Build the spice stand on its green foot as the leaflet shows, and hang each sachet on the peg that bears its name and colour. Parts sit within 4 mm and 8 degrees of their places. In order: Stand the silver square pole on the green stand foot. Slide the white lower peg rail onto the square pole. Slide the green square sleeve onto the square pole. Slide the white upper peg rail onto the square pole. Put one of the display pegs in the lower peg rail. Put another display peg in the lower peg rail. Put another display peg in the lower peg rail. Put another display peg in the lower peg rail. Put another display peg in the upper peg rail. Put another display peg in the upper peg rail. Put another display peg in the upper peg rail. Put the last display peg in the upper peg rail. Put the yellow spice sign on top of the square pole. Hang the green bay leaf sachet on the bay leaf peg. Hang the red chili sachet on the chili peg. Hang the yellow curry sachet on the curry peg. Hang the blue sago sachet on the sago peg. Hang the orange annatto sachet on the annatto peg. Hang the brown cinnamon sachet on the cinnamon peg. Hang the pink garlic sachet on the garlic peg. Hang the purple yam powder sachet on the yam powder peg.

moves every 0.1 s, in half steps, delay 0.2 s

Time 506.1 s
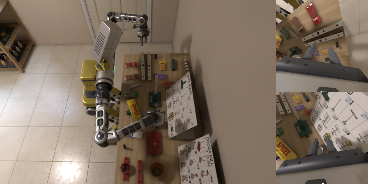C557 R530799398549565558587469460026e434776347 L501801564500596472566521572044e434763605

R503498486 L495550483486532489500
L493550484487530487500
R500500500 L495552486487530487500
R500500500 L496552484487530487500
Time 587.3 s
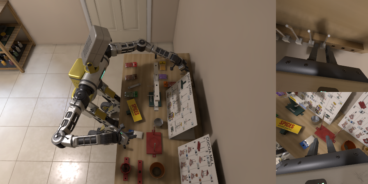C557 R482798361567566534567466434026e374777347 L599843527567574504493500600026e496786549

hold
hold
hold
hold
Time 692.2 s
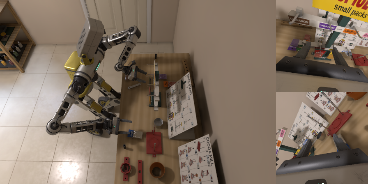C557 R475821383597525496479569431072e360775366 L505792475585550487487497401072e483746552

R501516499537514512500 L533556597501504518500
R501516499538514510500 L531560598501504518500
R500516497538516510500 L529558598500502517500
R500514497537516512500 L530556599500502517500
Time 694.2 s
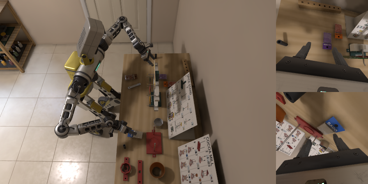C557 R479836380572569493456555571072e372784364 L522819530562576481481491402072e456771606

R507504499527530510500
R510504499525530509500
R511504500525530509500
R508504500524532510500
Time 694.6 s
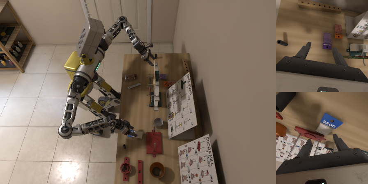C557 R481836380566575492469537587072e376785363 L522819530562576481481491402072e456771606

R508504500523532509500
R508506500523532509500
R509508497523534509500
R507508499520532509500
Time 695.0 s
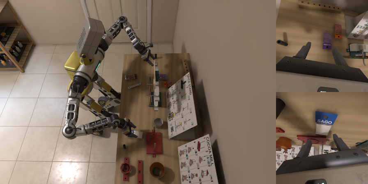C557 R484837380558581491493516598072e384789364 L522819530561576481481491402072e456771606

R504508501515528507500
R501508501511520506500
R500506500507512504500
hold
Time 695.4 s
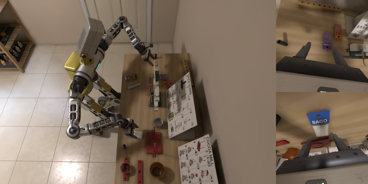C557 R485839380550586491515502599072e388791364 L522819530561576481481491402072e456771606

R500500500500502500500
hold
hold
R500510500
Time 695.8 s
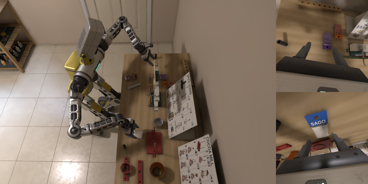C557 R485840380549587490519500598072e389791364 L522819530562576481481491402072e456771606

R501520501501500499497
R501530501
R500534500500498500497
R500530500
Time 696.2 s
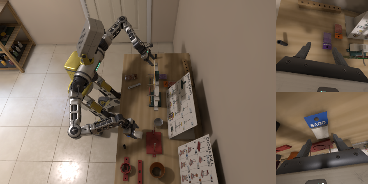C557 R485843380549587491519499598069e389792365 L522819530561576481481491402072e456771606

R500522500500500500497
R500512500
R500504500500500500497
hold
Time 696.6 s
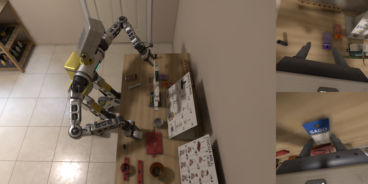C557 R485849380549587491519500598063e389794365 L522819530561576481481491402072e456771606

R500500500500500500497
hold
R500500500500500500497
hold
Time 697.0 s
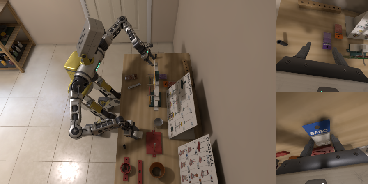C557 R485849380549587491519499598058e389794365 L522819530562576481481491402072e456771606

hold
R499500499500500500497
hold
R500500500
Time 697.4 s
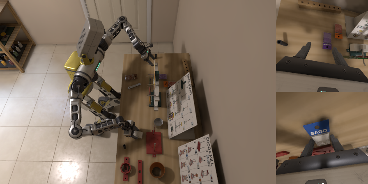C557 R485849380549587491519499598054e389794365 L522819530561576481481491402072e456771606

R500500500500500500497
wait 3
R500486500500500500497
R500470500499500499496
R501456501494492500508
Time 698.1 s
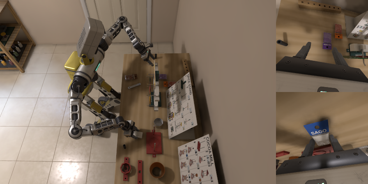C557 R485849380549587491519499598051e389794365 L522819530561576481481491402072e456771606

R503452503489482500508
R507460507483474500500
R508474511479468498500
R511484517476466498500
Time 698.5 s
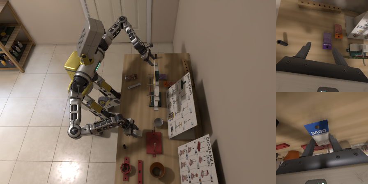C557 R485839380550586490510506599050e389791364 L522819530562576481481491402072e456771606

R514490523476466498500
R515494527476468498500e518496502
R515496527476468498500
R515498527476468498500
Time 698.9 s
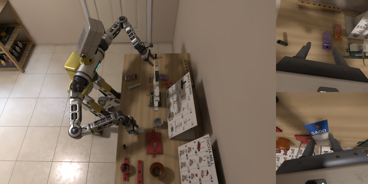C557 R488836385554583488484524596049e392791365 L522819530561576481481491402072e456771606

R511500526476468498500
R510496521476468498500
R510496521476468498500
R508496520475468500500
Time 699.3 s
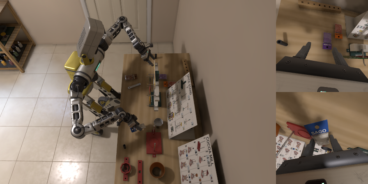C557 R491835390558580487462541583049e395791365 L522819530561576481481491402072e456771606

R507496518473468498500
R507496518475468497500
R505496520475470497500
R505496520473470498500
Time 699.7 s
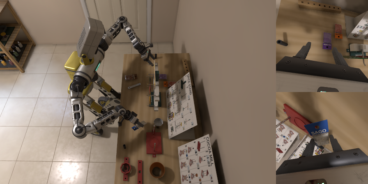C557 R493834395563577486445556561050e396791366 L522819530562576481481491402072e456771606

R507496518473470498500
R507496518473470498500
R505496520473470498500
R504494518473470498500
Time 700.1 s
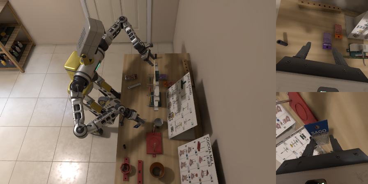C557 R494834399567573486434567534050e398791366 L522819530561576481481491402072e456771606

R504494518472470500500
R504496518470470498500
R504494518472472497500
R503494517473472498500
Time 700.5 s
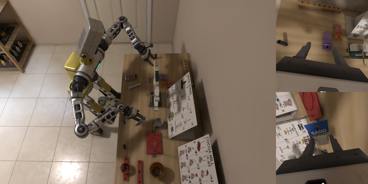C557 R495832403571569487430572502050e399791366 L522819530562576481481491402072e456771606

R503496517470472498500
R501496516470472498500
R501494516472472497500
R501494516472472497500e506486500
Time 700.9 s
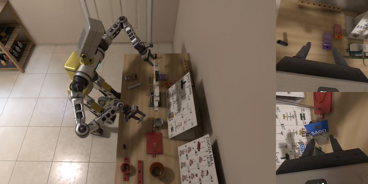C557 R496832407575565488435570471050e400791366 L522819530561576481481491402072e456771606

R501496516470472498500e506490500
R501496516469474497500e507494501
R501496516469474497500e507494501
R503494514469474497500e503498500
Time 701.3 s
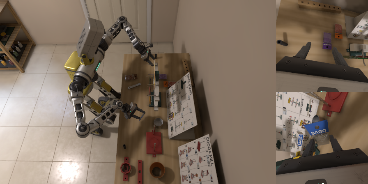C557 R496830411579561490445561443050e401789366 L522819530561576481481491402072e456771606

R501496516470474498500e503498500
R501496518470474498500
R503494523469474497500
R504496521469474497500
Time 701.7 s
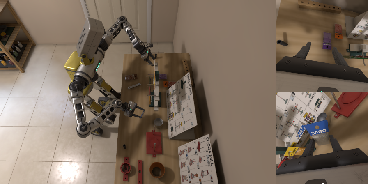C557 R496829414582557492460546420050e403788366 L522819530562576481481491402072e456771606

R505498517469474497500
R507500516467476498500
R510500518469476497500
R513502519470478495500
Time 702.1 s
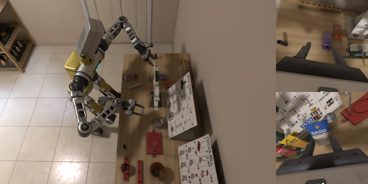C557 R497829419585553495479525405049e405787367 L522819530562576481481491402072e456771606

R511504514475480497500
R510504510482486498500
R507502507487492498500
hold
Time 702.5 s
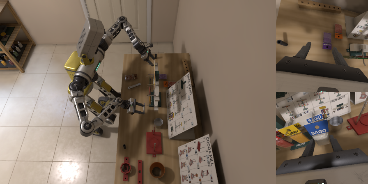C557 R500829422586550498495504400049e408787368 L522819530562576481481491402072e456771606

hold
R500500500500500500500
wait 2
R508500500
R517500500
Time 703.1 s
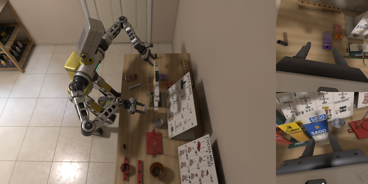C557 R500830423587550498497500400049e409787369 L522819530561576481481491402072e456771606

R523500500
R525502500
R527504499
R527506499
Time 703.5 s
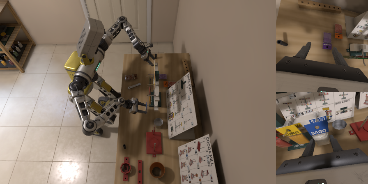C557 R505830423587550498497500400049e412787370 L522819530562576481481491402072e456771606

R523504497
R518502499
hold
hold
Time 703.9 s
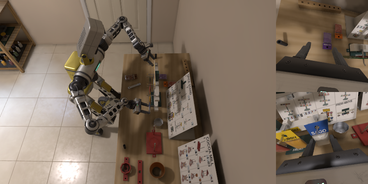C557 R510831423587550498497500400049e415787371 L522819530562576481481491402072e456771606

hold
R501504501
R504506501
R504508501
R501506501500500500523
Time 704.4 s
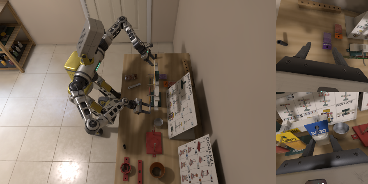C557 R511831423587550498497500400049e416788372 L522819530562576481481491402072e456771606

hold
hold
hold
hold
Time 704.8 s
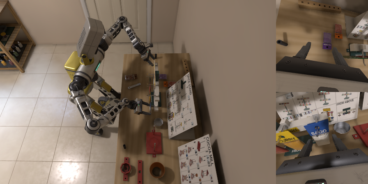C557 R511832423587550498497500400072e416788372 L522819530562576481481491402072e456771606

hold
R489494500 L500488500
R475486500 L500472500
R455470499 L500448500
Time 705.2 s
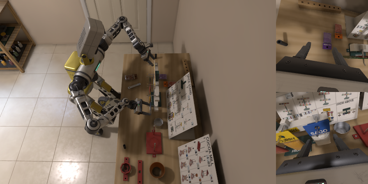C557 R511832423587550498497500400072e416788372 L522819530561577481481491402072e456771606

R441452496 L500428500
R445430489 L500410500e499474499
R459414478 L500402500e501464493
R475404471 L500398500e506466489
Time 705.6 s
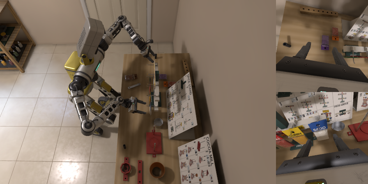C557 R499821422587550498497500400072e407783367 L522803530562576480480491402072e456768605

R488402467 L500398500
R492400466e458452491 L503398500
R492400466 L501398499
R492400466 L500398500
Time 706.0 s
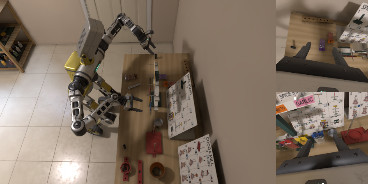C557 R495799415587550498497500400072e397772364 L522780530561576481481491402072e457760603

R493402465 L500400500
R493400465 L500408500
R492402466 L500420500e503460477
R492402466 L500442500e500468483
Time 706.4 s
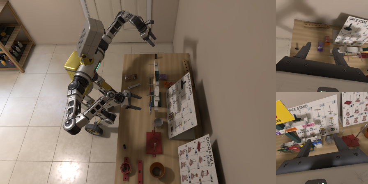C557 R493777407587550498497500400072e391766364 L522758530561577481481491402072e460751597

R492402466 L501464499e500480489
R493408470 L503486500
R493420473 L501498501
R496442479
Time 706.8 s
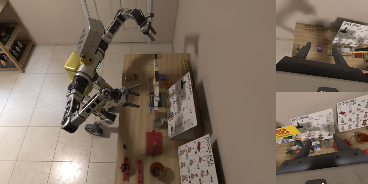C557 R491755400587550498498500400072e390761365 L522749530561577481481491402072e460746595

R499464487 L500500500
R500484494
hold
hold
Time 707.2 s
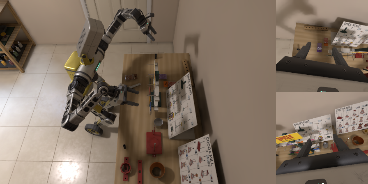C557 R490746397587550498497500400072e391758366 L522749530562576481481491402072e460746595

hold
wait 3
B500500495
B500500480
R500502497 B500500463
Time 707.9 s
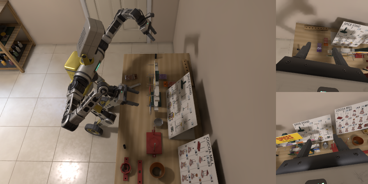C557 R490747396587550497497500400072e390758366 L522749530561576480480491402072e460746594

R499502496 L500500497500502500500 B500500454
R497500497 L500500497 B500500457
B500500470
B501500490
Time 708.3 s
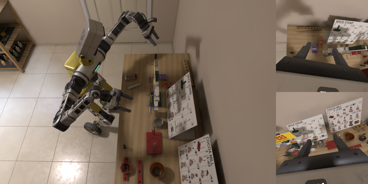C557 R477747384586550487484500401072e374758366 L525749512558576472467491406072e472746584

R503500503 L500500503 B505500510
B513500528
R506502503 L503502503 B521501542
B528501553
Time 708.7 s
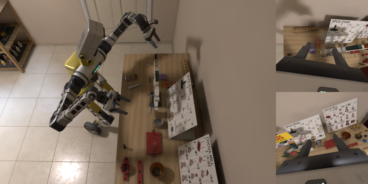C557 R481746384586549488486500401072e379758365 L527749514559576473469491405072e473746585

L501500501500498500500 B532502561
L499500501 B534502567
R501500501 B535502568
B534502565
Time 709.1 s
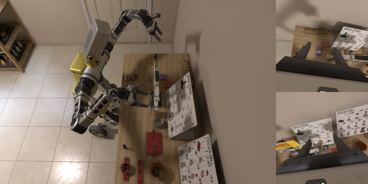C557 R513747399587550504504500400072e416758361 L534749535563576485488491401072e467746594

B530502558
B524501548
L500498500 B517501534
R497498497 L500498497 B509501519
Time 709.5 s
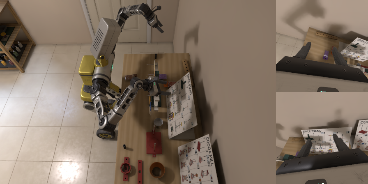C557 R541747419584550519522500403072e452758364 L537749556564576497506491401072e460746603

R497498497
R496498496
L500500497
hold
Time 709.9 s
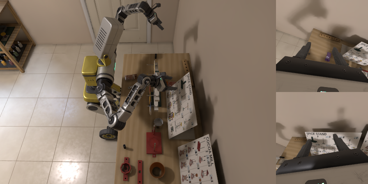C557 R545747423584550522526500403072e458758365 L537749560565576499509491401072e459746604

hold
hold
R502506490499502499500 L503510494
R503512475497504497500 L507522485
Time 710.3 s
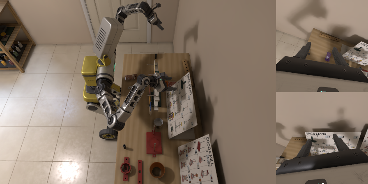C557 R545747422584550522526500403072e458758365 L537749559565576499509491401072e459746604

R508524451496510493500 L513540470
R511536431496514490500 L519556456
R514544417494516489500 L523570447501500504500
R514544411493516487500 L525576442501502510500
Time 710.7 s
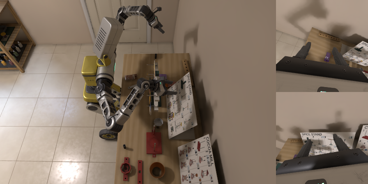C557 R546752412588546515519496402072e453763362 L540757553565576499509491401072e462748603

R512542415493516487500 L523580441501504516500e541494471
R509538424493516490500 L520582441503504520500e546492464
R506526446496512493500 L519580439503504520500e553496457
R505516468497506494500 L521580438503504520500
